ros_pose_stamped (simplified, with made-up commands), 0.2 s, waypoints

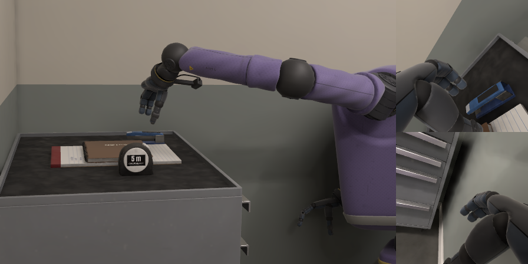R 320 9 642, 7 41 -91, 93 31 21, 83, tips 17 -11 104, 26 92 107, 7 92 107. L 600 553 1050, 28 9 -95, -79 58 -18, 56, tips 17 -6 106, 26 -77 107, 7 -77 107. Camera -303 1782 1259, 51 -84 -16, -85 -52 2
right_pose: {position: {x: 0.3196, y: 0.0087, z: 0.6424}, orientation: {x: -0.555, y: -0.804, z: -0.194, w: 0.088}}
right_gripper: {position: 0.0826}
right_thumb: {thumb_x: 0.0167, thumb_y: -0.0108, thumb_z: 0.1042}
right_index: {index_x: 0.0263, index_y: 0.0918, index_z: 0.1066}
right_middle: {middle_x: 0.0072, middle_y: 0.0918, middle_z: 0.1066}
left_pose: {position: {x: 0.5999, y: 0.5526, z: 1.0496}, orientation: {x: -0.455, y: 0.878, z: -0.026, w: 0.148}}
left_gripper: {position: 0.0563}
left_thumb: {thumb_x: 0.0172, thumb_y: -0.0056, thumb_z: 0.1063}
left_index: {index_x: 0.0263, index_y: -0.0775, index_z: 0.1067}
left_middle: {middle_x: 0.0072, middle_y: -0.0775, middle_z: 0.1067}

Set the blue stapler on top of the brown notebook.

right_pose: {position: {x: 0.3197, y: 0.0090, z: 0.6425}, orientation: {x: -0.555, y: -0.804, z: -0.194, w: 0.087}}
left_pose: {position: {x: 0.6133, y: 0.5365, z: 1.0382}, orientation: {x: -0.387, y: 0.907, z: -0.002, w: 0.168}}
left_gripper: {position: 0.0527}
left_thumb: {thumb_x: 0.0171, thumb_y: -0.0089, thumb_z: 0.1059}
left_index: {index_x: 0.0263, index_y: -0.0727, index_z: 0.1062}
left_middle: {middle_x: 0.0072, middle_y: -0.0752, middle_z: 0.1067}
